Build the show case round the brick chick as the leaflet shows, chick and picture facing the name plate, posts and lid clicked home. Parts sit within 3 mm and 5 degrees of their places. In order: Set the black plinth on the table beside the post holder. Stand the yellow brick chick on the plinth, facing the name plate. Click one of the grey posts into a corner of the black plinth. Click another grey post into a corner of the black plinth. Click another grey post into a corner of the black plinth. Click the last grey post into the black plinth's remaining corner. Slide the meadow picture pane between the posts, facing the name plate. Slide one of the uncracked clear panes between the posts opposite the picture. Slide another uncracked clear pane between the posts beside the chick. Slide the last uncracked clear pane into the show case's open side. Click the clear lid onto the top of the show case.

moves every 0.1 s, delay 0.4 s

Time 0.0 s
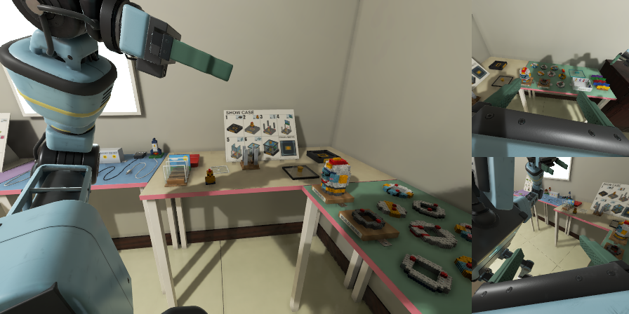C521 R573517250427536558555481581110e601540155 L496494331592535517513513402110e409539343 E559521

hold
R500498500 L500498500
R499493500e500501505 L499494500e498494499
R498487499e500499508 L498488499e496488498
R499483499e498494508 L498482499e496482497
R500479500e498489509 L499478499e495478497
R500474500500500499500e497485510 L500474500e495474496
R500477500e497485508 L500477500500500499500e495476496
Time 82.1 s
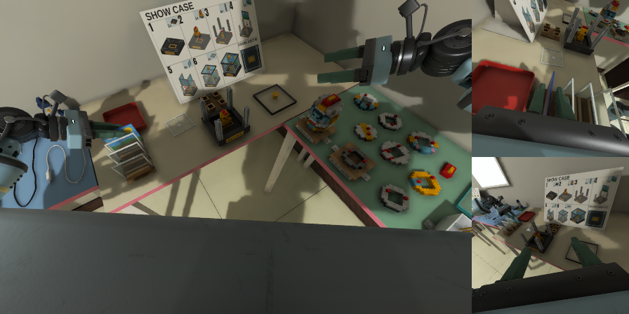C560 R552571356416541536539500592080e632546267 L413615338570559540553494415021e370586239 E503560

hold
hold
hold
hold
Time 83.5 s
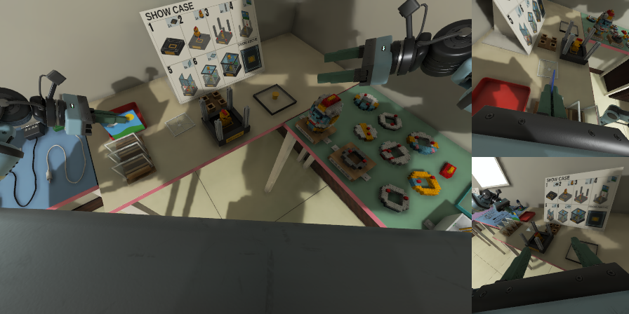C560 R552571356416541536539500592080e632546267 L423600343570560540553495415002e370583249 E503560

L544480518500500501500
L546485519500500501500
L547491519500500501500
L548496519500500501500
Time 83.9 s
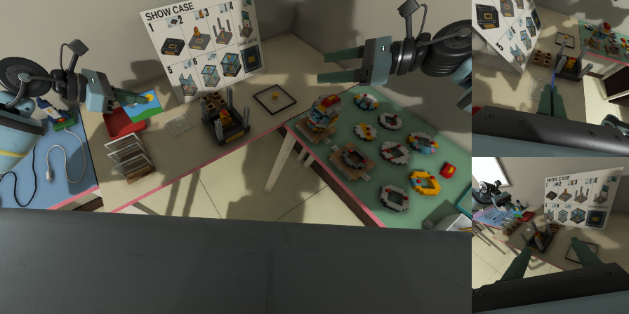C560 R552571356416541536539500592080e632546267 L442588351568561541554497416002e378583264 E503560

L548501520501499502500
L548504520
L545505518500500501500
L540505516500500501500
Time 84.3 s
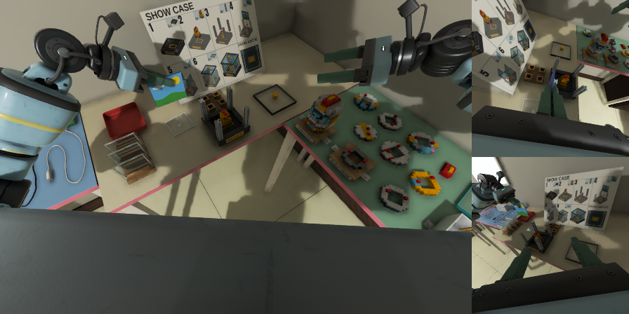C560 R552571356416541536539500592080e632546267 L462583359567563540553498416002e391583279 E503560

L531503513
L520502509
L509501504
hold
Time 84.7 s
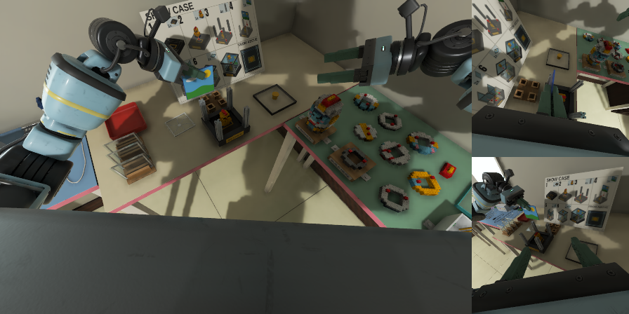C560 R552571356416541536539500592080e632546267 L482584368565564541554499416002e406582290 E503560

L500500500
hold
hold
L498501499500500501500
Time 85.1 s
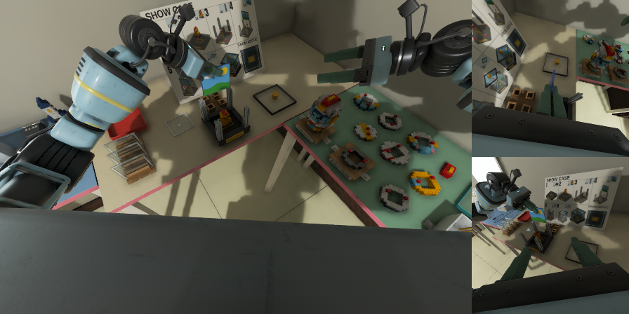C560 R552571356416541536539500592080e632546267 L490585371565564541554500416002e411581292 E503560

L496503499
L496506500500500501500
L499507500
L501505500
L501503501
L500504501
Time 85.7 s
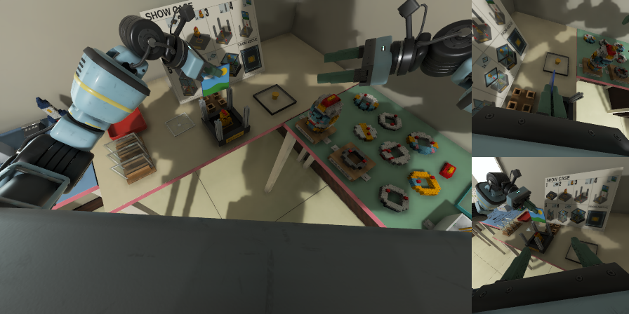C560 R552571356416541536539500592080e632546267 L489586371564565541554500416002e410582292 E503560

L500506500
hold
hold
L500500500
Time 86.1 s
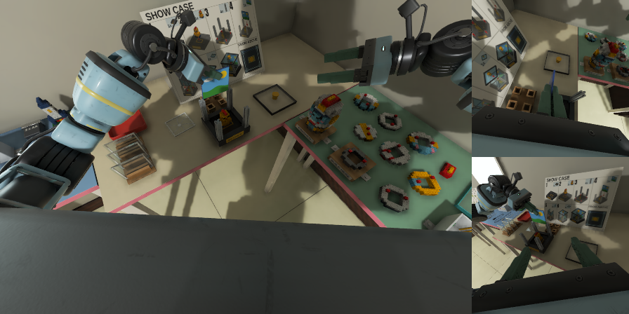C560 R552571356416541536539500592080e632546267 L489588371564565541554500416002e410582291 E503560

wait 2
L498504499502500497500e499509494
L497509498503500495500
L497516498503500495500
L498521499
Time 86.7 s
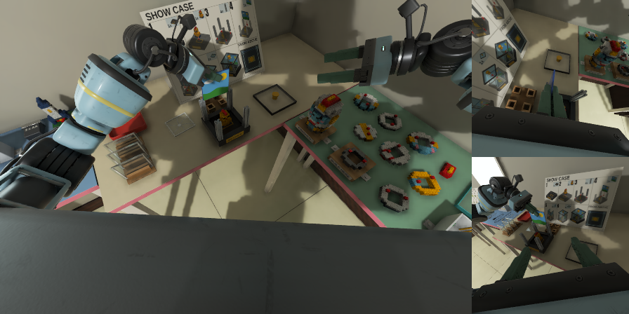C560 R552571356416541536539500592080e632546267 L489589371564565541554500416002e410583291 E503560

L499526500
L500527500
L500525500
L500521500
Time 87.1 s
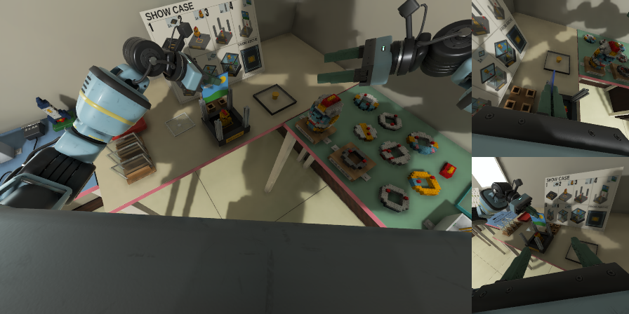C560 R552571356416541536539500592080e632546267 L488594370568559544554500416002e409589286 E503560

L500515500
L499509500500500500519
L499505500
hold
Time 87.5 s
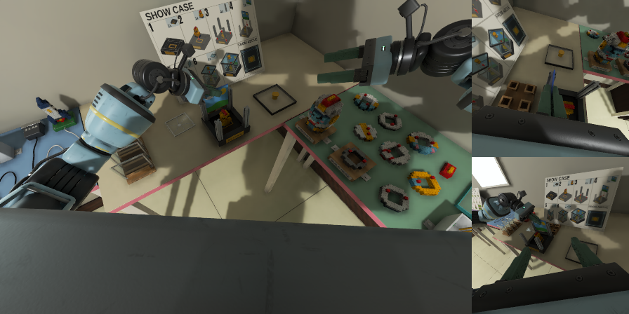C560 R552571356416541536539500592080e632546267 L488605370568559544554500416002e410592283 E503560

hold
hold
hold
L499491499
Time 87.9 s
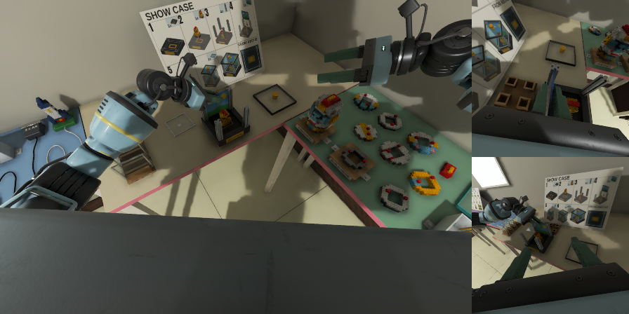C560 R552571356416541536539500592080e632546267 L488609370568559544554500416021e410593282 E503560

L496482497
L485476491
L474475485499500501500
L465476480
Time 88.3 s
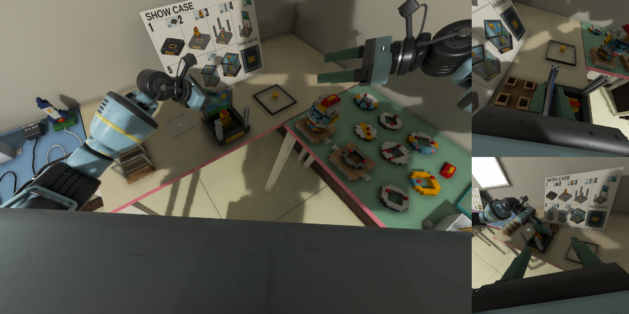C560 R552571356416541536539500592080e632546267 L488609370568559543554500416021e409593283 E503560

L462480478
L460485477500501500500
L459489476
L457494475499501501500e467494472
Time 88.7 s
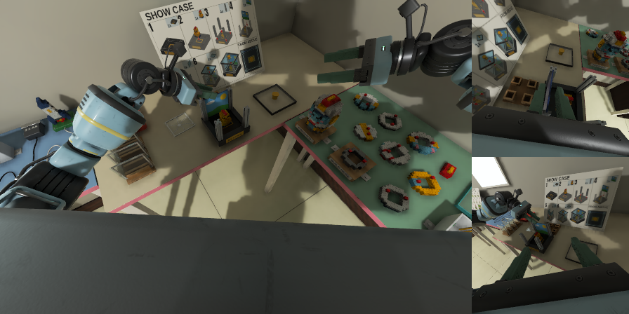C560 R552571356416541536539500592080e632546267 L480598365567560544554500416021e399590280 E503560

L457498475
L457501476499501501500
L457502476
L457504475
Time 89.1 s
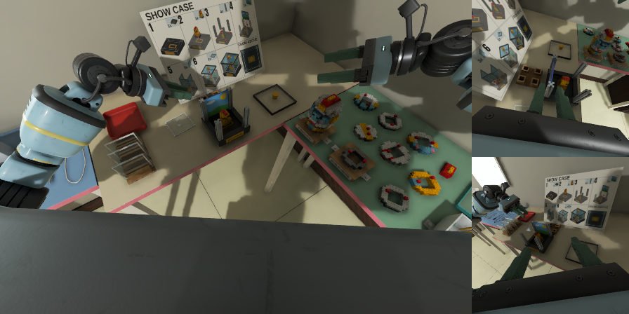C560 R552571356416541536539500592080e632546267 L462592355567560543554500416021e384587268 E503560

L458508476500501500500
L458512476499501501500
L460516477499501501500e482485464
L465517480
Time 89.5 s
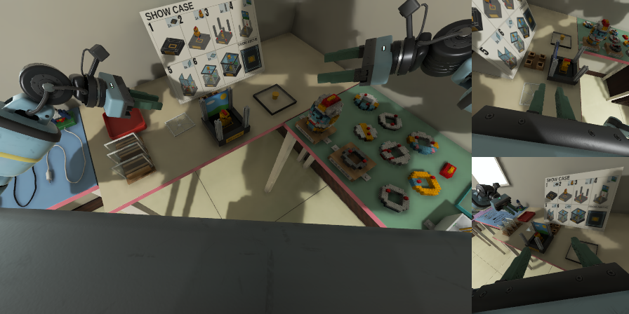C560 R552571356416541536539500592080e632546266 L443593344567562542553500415021e371581253 E503560

L470518483
L478514488500501501500
L486510492
L493505496
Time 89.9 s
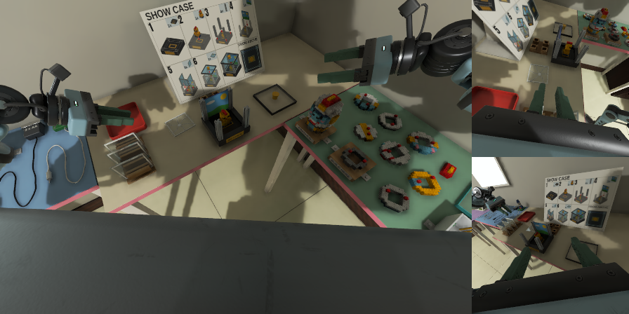C560 R552571356416541536539500592080e632546267 L425598333567562541552500415021e363574237 E503560

hold
hold
hold
hold
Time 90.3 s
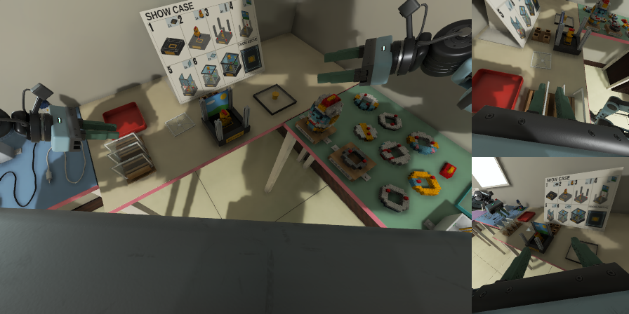C560 R552571356416541536539500592080e632546267 L416604328567563540551500414021e361573231 E503560

L502508503498499499500
L504517505496499498500
L504521504496499498500
L503521502498499499500
L502518500
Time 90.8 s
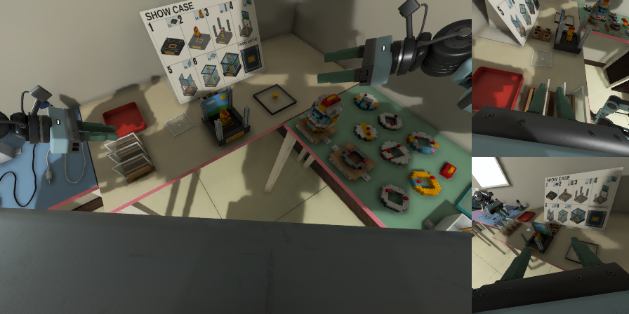C560 R552571356416541536539500592080e632546267 L416605329567563540552499415021e362574232 E503560

L500514500
L500508500
hold
hold
